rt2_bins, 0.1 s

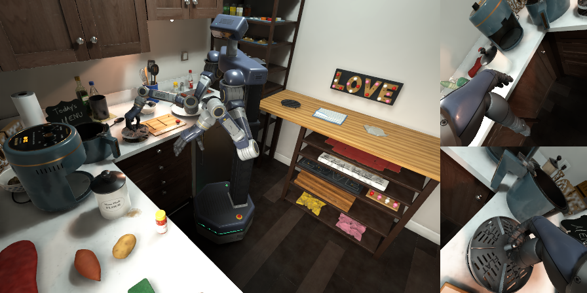R 616 -73 73, 0 0 -100, 84 55 0, 9, tips 14 34 124, 23 59 125, 6 57 125, -10 43 56, -22 42 51. L 332 414 210, 0 0 -100, -100 0 0, 96, tips 15 12 123, 21 -106 124, 4 -106 125, -13 -107 122, -28 -104 102. Base. Camera 439 1274 818, -23 -79 -56, -97 25 5

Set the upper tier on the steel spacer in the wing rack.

0 128 128 126 128 128 128 255 128 128 128 128 128 128 128 128 128 128 128 128 128 128 128 128 128 128 128 128 128 0 128 128 128 128 128 128 128 128 128 128 128 128 128 128 128 128 128 128
